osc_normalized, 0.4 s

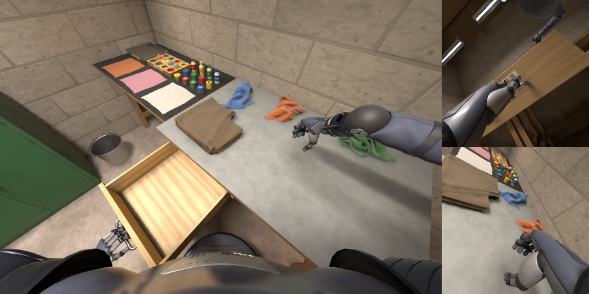R 478 -302 938, 0 0 -100, 98 17 0, 50, tips 15 14 124, 21 79 125, 4 79 126, -12 80 122, -27 82 109. L 195 373 648, 64 -58 -50, -37 34 -87, 0, tips 64 -95 80, 23 -82 106, 5 -84 111, -13 -79 107, -30 -99 105. Base. Head 0 53. Camera 125 -2 1365, 61 0 -80, 0 -100 0

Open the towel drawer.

[0.000, 0.000, 0.000, 0.000, 0.000, 0.000, -0.05, 0.000, 0.000, 0.000, 0.000, 0.000, 0.000, 0.000, 0.000, 0.000, 0.000, 0.000, 0.000, 0.000, 0.000, 0.000, -0.045, 0.045, 0.001, 0.000, 0.000, 0.000, 1.00, 0.000, 0.000, 0.000, 0.000, 0.000, 0.000, 0.000, 0.000, 0.000, 0.000, 0.000, 0.000, -0.033, 0.004, 0.000, 0.000, 0.000, 0.000, 0.000, 0.000]
